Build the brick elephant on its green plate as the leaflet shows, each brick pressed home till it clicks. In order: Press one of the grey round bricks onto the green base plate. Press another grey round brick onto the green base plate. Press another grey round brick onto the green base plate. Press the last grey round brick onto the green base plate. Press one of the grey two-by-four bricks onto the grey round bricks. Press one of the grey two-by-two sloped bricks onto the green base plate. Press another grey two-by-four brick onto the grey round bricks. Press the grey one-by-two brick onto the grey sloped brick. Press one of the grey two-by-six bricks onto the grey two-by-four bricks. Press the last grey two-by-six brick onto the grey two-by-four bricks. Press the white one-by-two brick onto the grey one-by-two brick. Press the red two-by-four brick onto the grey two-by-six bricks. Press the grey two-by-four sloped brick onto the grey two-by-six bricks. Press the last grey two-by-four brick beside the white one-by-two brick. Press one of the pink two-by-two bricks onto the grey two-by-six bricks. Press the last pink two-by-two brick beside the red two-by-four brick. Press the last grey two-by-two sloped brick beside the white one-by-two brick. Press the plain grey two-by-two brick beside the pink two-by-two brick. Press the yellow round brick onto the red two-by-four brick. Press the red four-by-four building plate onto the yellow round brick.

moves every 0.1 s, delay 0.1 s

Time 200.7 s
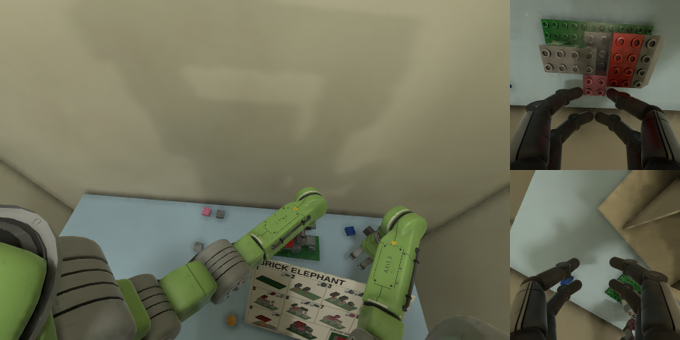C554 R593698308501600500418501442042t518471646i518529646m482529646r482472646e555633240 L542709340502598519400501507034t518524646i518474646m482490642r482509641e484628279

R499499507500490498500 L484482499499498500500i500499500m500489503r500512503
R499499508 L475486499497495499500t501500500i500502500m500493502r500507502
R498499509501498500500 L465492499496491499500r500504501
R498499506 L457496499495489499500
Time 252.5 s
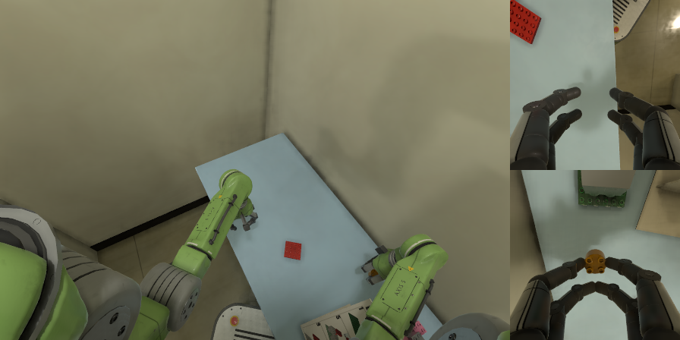C554 R602706296495600508414500449025t519481646i518521646m482505641r482495641e552641236 L488703338500600500406500465040t519528646i518472646m482473646r482528646e461627267

R526492452499504499500
R519492450499503499500
R511493454499503499500
R505494461
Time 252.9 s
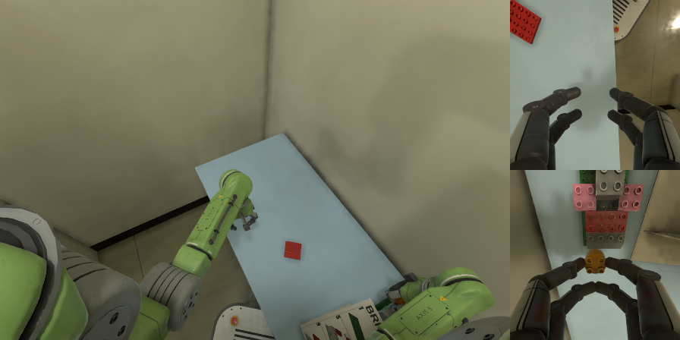C554 R613703276496600509411500454025t519481646i518521646m482505641r482495641e548639235 L488703339500600500406500465040t519528646i518472646m482473646r482528646e461627268

R501495470499501499500
R499497480
R499499490
hold
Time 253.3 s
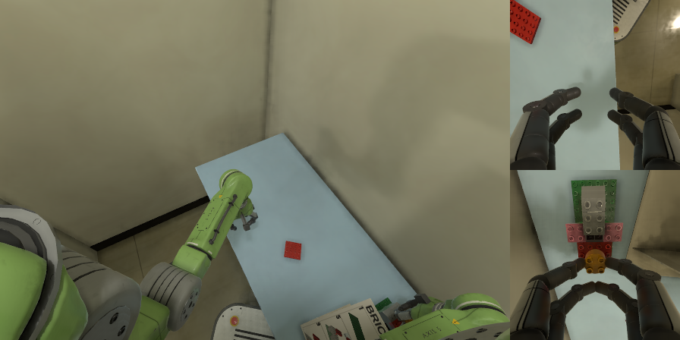C554 R614701265497600509411501455025t519481646i518521646m482505641r482495641e544638235 L489703339500600500406500465040t519528646i518472646m482473646r482528646e461627268

hold
R499500499
hold
R500501499
R501503500500500501500
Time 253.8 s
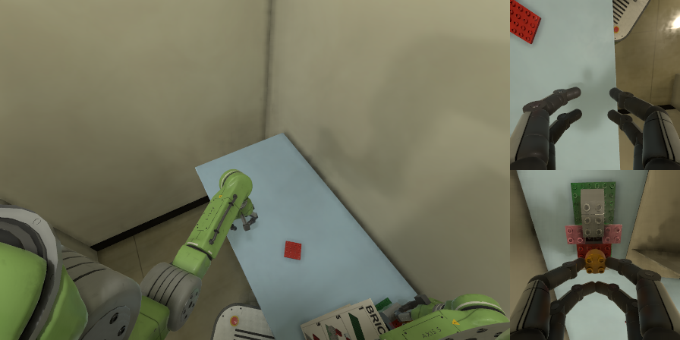C554 R614701265497600508411501455025t519481646i518521646m482505641r482495641e543638235 L488703339500600500406500465040t519528646i518472646m482473646r482528646e461627268

R501507500
R500511499
R499511499
R499508499
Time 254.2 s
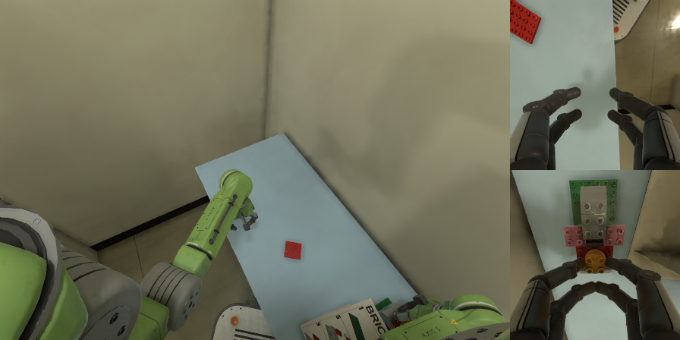C554 R614705265496600508411500455025t519481646i518521646m482505641r482495641e544639235 L488703339500600500406500465040t519528646i518472646m482473646r482528646e461627268

R500505499
R500504499
hold
hold
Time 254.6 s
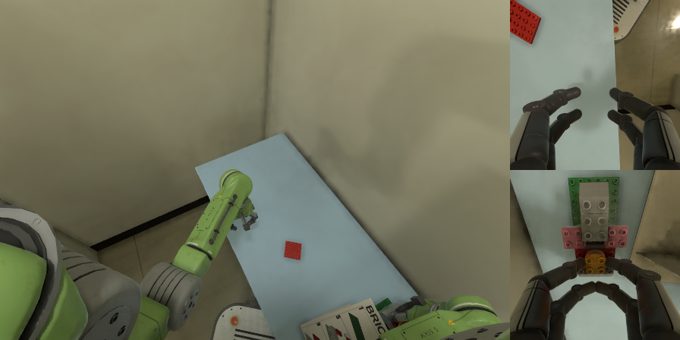C554 R615707265496600508411500455025t519481646i518521646m482505641r482495641e545639235 L489703339500600500406500465040t519528646i518472646m482473646r482528646e461627268

R499503499
R498507499
R497511499
R496513499
R495512498
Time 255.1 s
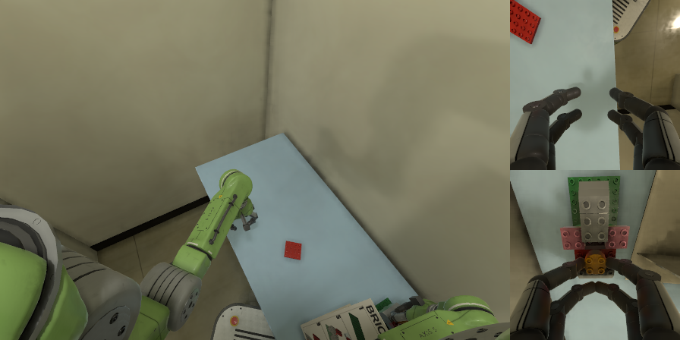C554 R615709265497600508411500455025t519481645i518521646m482505641r482495641e545640235 L489703339500600500406500465040t519528646i518472646m482473646r482528646e462627268

R496511498
R497508499
R498504499
R499502499
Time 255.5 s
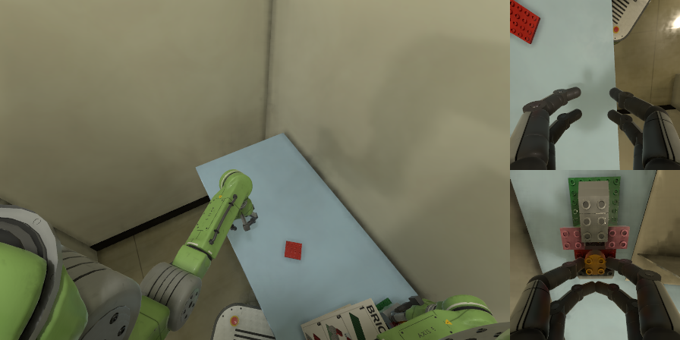C554 R615709265497600507411501455024t519480646i518521645m482505641r482495641e545640235 L489703339500600500406500465040t519528646i518472646m482473646r482528646e462627268

R499500499
hold
hold
Rt500520492i500470487m500485492r500515492
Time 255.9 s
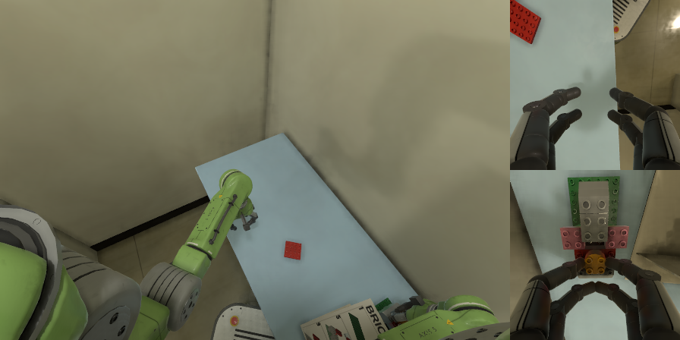C554 R615708265496600508411500455025t519480646i518521646m482505641r482495641e544640235 L488703339500600500406500465040t519528646i518472646m482473646r482528646e461627268

R499500499t500507498i500489497m500495498r500505498
Rt500499500i500500501m500501500r500499500
Rt500499500i500501500
R499498500t500499500i500502500m500501500r500499500
R499495500t500499500m500502500r500498500
R500490499t500495499i500505499m500508501r500492501
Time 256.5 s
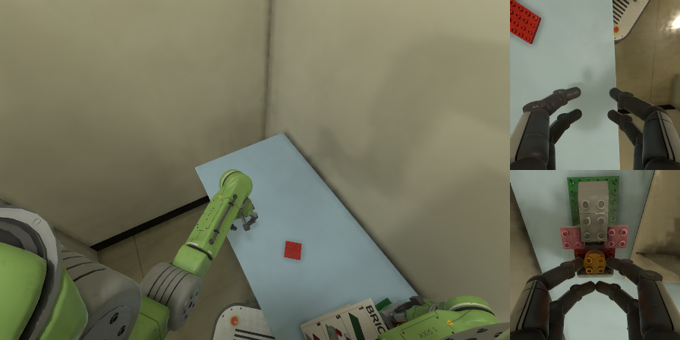C554 R614708265496600508411500455030t519477646i518524647m482507641r482493641e544639235 L488703339500600500406500465040t519528646i518472646m482473646r482528646e461627268

R500486499t500493500i500505500m500515504r500485504
R499486499t500496500i500504500m500515504r500485504
R499487500i500501500m500512503r500488503
R500492499m500507502
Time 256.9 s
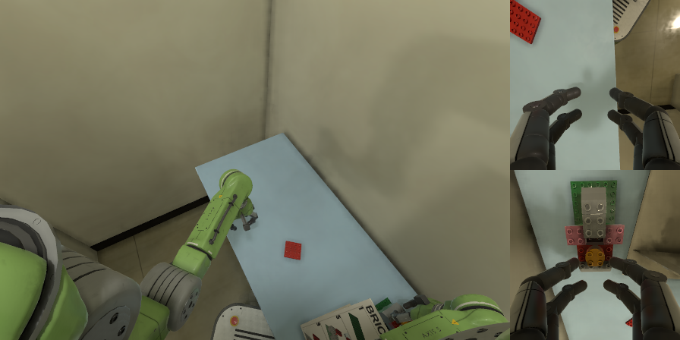C554 R614702265496600508411500455041t519472646i518528646m482522645r482478645e544638235 L488703339500600500406500465040t519528646i518472646m482473646r482528646e461627268

Rr500496501
Rt500501501
Rm500501500
R499500500m500501500r500499500
Rt500493502i500506502m500508502r500493502
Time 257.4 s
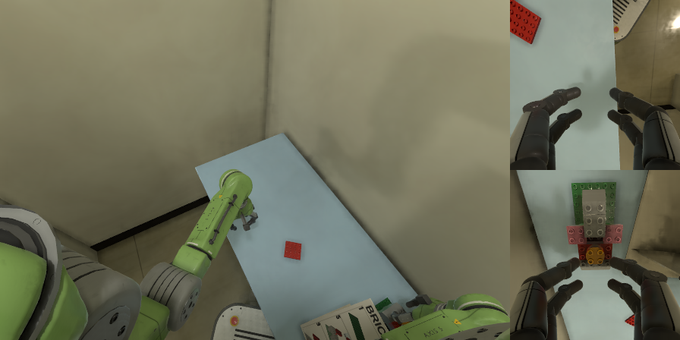C554 R615701265496600508411500455040t519472647i518528646m482527647r482473646e544638235 L488703339500600500406500465040t519528646i518472646m482473646r482528646e461627268

Rt500482503i500521504m500522504r500478504
Rt500464502i500532503m500536502r500467503
Rt500463498i500535499m500537498r500462498
Ri500527496m500525496
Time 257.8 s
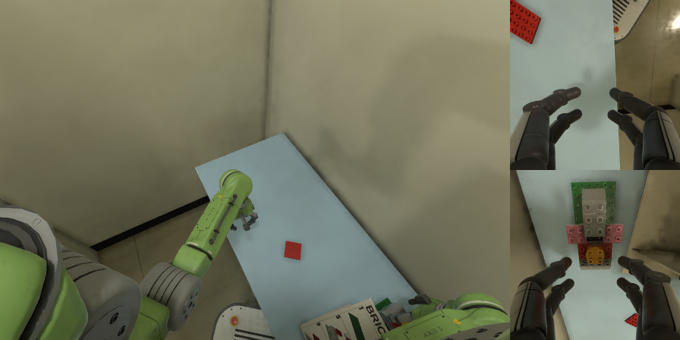C554 R614701265496600508411500455080t519452651i518547650m482549651r482452651e544638235 L488703339500600500406500465040t519528646i518472646m482473646r482528646e461627268

Rt499488497
Ri500506498
Rt500498499r500498499
R500499500t500506500i500498500m500498500r500502500
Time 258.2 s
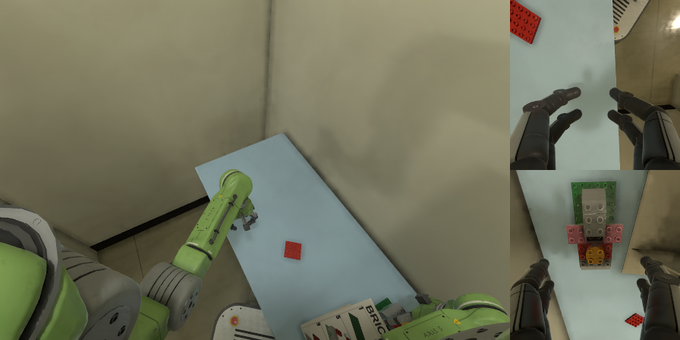C554 R614701265496600508411500455126t518426647i518573647m482573647r482427647e544638235 L488703339500600500406500465040t519528646i518472646m482473646r482528646e461627268

R500499506t500513500i500492500m500492500r500508500
R499499514t500512500i500488500m500489500r500511500
R497500525t500509499i500489499m500490499r500510499
R495502535t500506499i500490499m500490499r500510499
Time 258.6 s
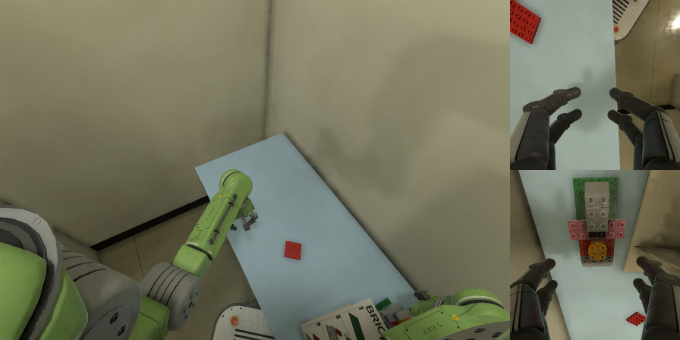C554 R614701268496600508411500455112t518437647i518565647m482565647r482435647e546638235 L488703339500600500406500465040t519528646i518472646m482473646r482528646e461627268

R490505543500502500500t500504500i500489500m500489500r500511500
R484509547501505500500t500504500i500488500m500488500r500512500
R478512546501509500500t500506500i500487498m500488499r500512499
R472515542501512500500t500508500i500488494m500488494r500512495
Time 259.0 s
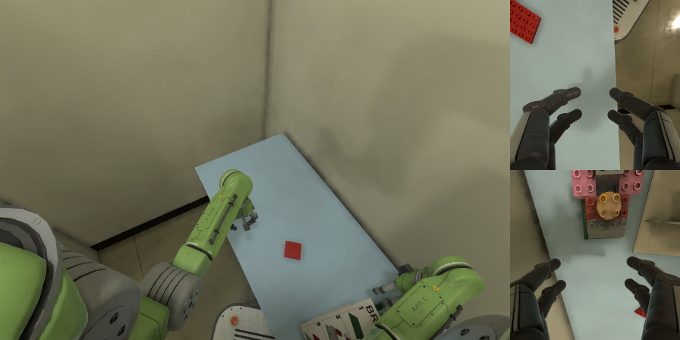C554 R610703286496600507409500458091t518444647i518551647m482551647r482448647e550640236 L488703339500600500406500465040t519528646i518472646m482473646r482528646e461627268

R466517538501513500500t500508500i500487487m500488488r500512488
R462517535501513500500t500508498i500495493m500494493r500506493
R458516530501514500500t500509494i500496493m500496493r500504493
R454514526501514500500t500509491m500498496r500502496
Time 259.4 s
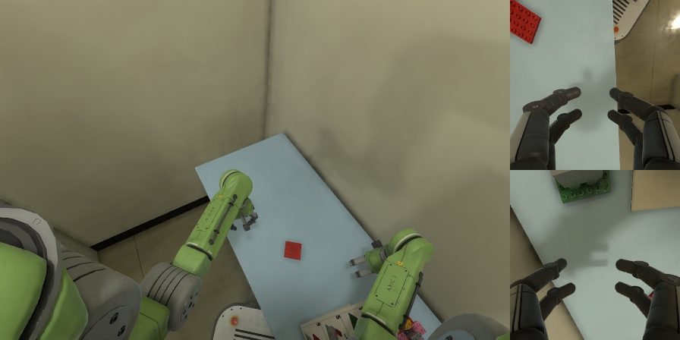C554 R596711304498600507403500475065t518454646i518535636m482536637r482464637e553642237 L488703339500600500406500465040t519528646i518472646m482473646r482528646e461627267

R451512523502513500500
R450511519502513501500t500504494
R449509517501514501500t500503497m500499500r500501500
R448509517501514501500t500503501i500494498m500494498r500506498
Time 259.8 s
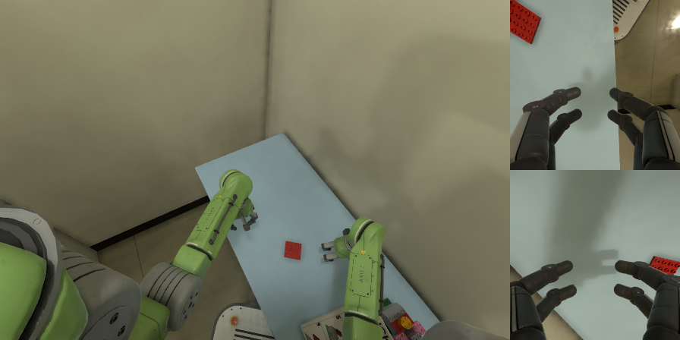C554 R576716314500600508400501496053t518464637i518534633m482534633r482466634e553644236 L488703338500600500406500465040t519528646i518472646m482473646r482528646e461627267

R448510516501513501500t500499501i500501500m500501500r500500499
R450509516502512501500t500500499i500500501m500499500r500501500
R456509514501508501500t500500497i500503501m500503501r500497501
R464508511
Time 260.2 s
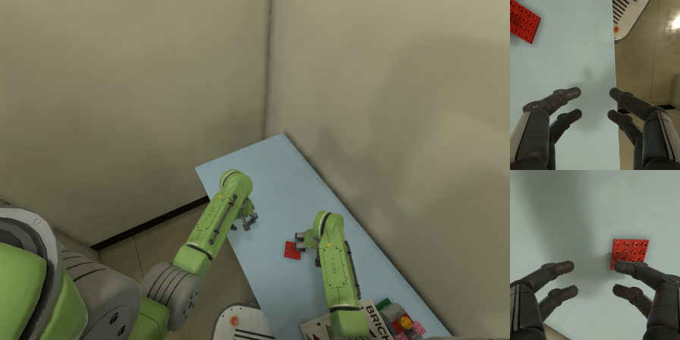C554 R553721322502600508401501515051t518465636i518533633m482532633r482468633e554645240 L489703339500600500406500465040t519528646i518472646m482473646r482528646e461627267

R474506508
R483504505
R492502502
hold
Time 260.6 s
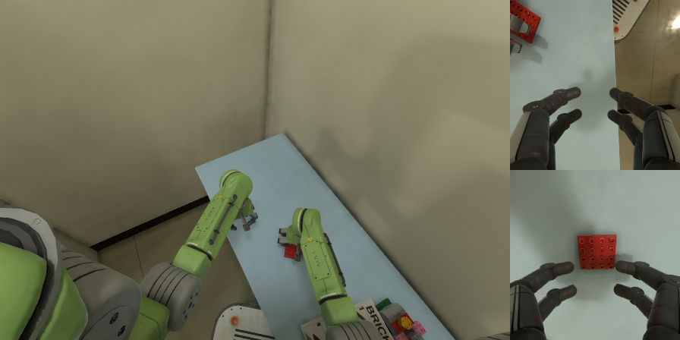C554 R541724325502600508402501518052t518466634i518534633m482534633r482466633e553645246 L489703338500600500406500465040t519528646i518472646m482473646r482528646e462627267

hold
hold
hold
R500506499
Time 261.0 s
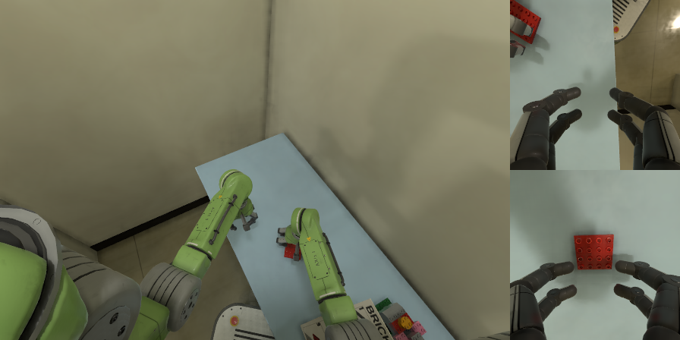C554 R540724326502600508402500518052t518466634i518534633m482534633r482466633e552645246 L489703338500600500406500465040t519528646i518472646m482473646r482528646e461627267

R500513499
R500517499501500500500
R500517499
R500512499
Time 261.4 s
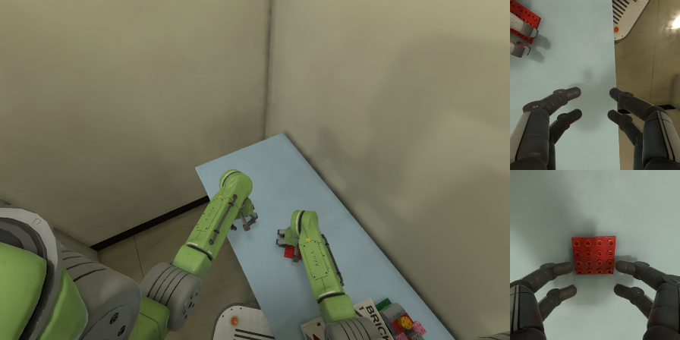C554 R541729326502600509402500518052t518466634i518534633m482534633r482466633e552645247 L489703338500600500406500465040t519528646i518472646m482473646r482528646e461627267

R500507498
R500503499
hold
hold
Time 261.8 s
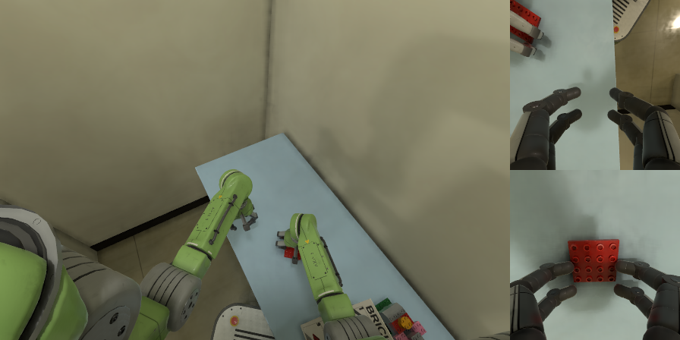C554 R541732326502600509402500518052t518466633i518534633m482534633r482466633e552645248 L489703338500600500406500465040t519528646i518472646m482473646r482528646e461627267

hold
Rt500506497i500495498m500495497r500505497
hold
Rt500501499
Rt500498501i500501500m500496500r500504500
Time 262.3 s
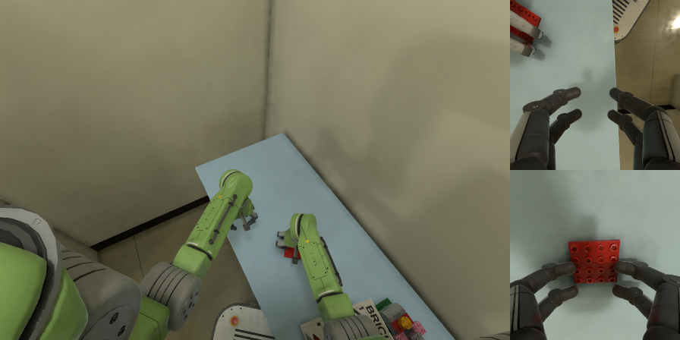C554 R541733326502600509402500518047t518469631i518532631m482530631r482470631e552645248 L489703339500600500406500465040t519528646i518472646m482473646r482528646e461627267

Rt500500501i500498499m500498499r500502499
Rt500503500i500495498m500495498r500505498
Rt500504498i500494498m500495498r500505498
hold
hold
